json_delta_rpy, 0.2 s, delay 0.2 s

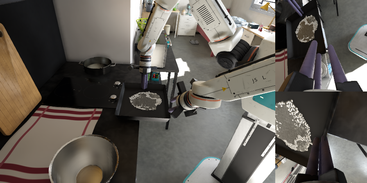R 244 -611 24, 21 20 -96, 26 -95 -14, 9. L 345 -320 107, -31 -60 -74, -67 69 -28, 36. Camera 856 -11 570, -56 -60 -56, -74 67 3

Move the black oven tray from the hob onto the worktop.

{"right": {"position": {"x": 0.1, "y": -0.3, "z": -2.1}, "grip": 0.00}, "left": {"position": {"x": -2.3, "y": -5.1, "z": -8.4}}}
